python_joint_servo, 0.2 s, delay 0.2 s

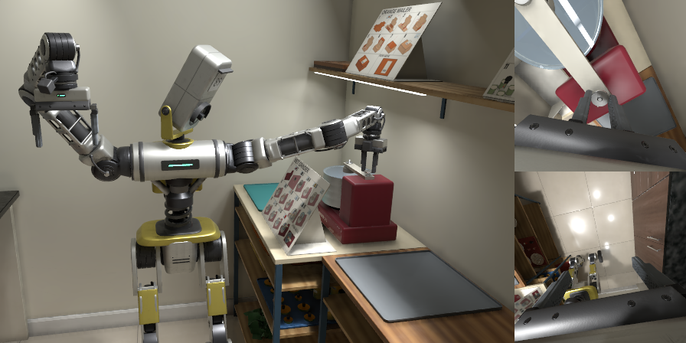R joints -22 147 46 69 -42 112 -156, 402 -280 518, 0 0 -100, 0 -100 0, 110. L joints 129 60 59 64 72 95 1, -19 722 285, 0 0 -100, 76 65 0, 30. Torso joints 416. Base. Camera 1519 -115 749, -93 24 -27, 24 97 2
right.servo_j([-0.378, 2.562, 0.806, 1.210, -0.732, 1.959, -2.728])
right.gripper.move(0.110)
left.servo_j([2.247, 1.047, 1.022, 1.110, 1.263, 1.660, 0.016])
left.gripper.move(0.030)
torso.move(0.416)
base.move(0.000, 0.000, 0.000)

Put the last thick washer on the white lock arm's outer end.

left.servo_j([2.223, 1.050, 1.073, 1.130, 1.260, 1.625, 0.011])
left.gripper.move(0.020)
